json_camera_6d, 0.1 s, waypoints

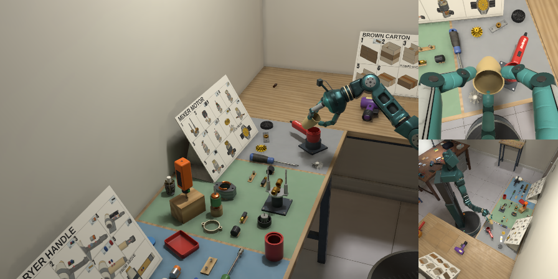R 417 -89 1895, -46 47 75, 84 -4 54, 42, tips 0 -29 152, 26 15 152, -25 15 152. Base. Camera 1134, -8 -85 -52
{"arm": {"position": [0.417, -0.089, 1.895], "rotation": [-0.282, -0.880, 0.383, 0.843, -0.037, 0.537], "gripper": 0.042, "thumb": [0.000, -0.029, 0.152], "index": [0.026, 0.015, 0.152], "middle": [-0.025, 0.015, 0.152]}, "base": [0.000, 0.000, 0.000]}

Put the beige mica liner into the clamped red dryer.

{"arm": {"position": [0.418, -0.094, 1.902], "rotation": [-0.281, -0.859, 0.427, 0.859, -0.028, 0.510], "gripper": 0.028, "thumb": [0.000, -0.019, 0.148], "index": [0.013, 0.007, 0.146], "middle": [-0.012, 0.009, 0.148]}, "base": [0.000, 0.000, -0.001]}
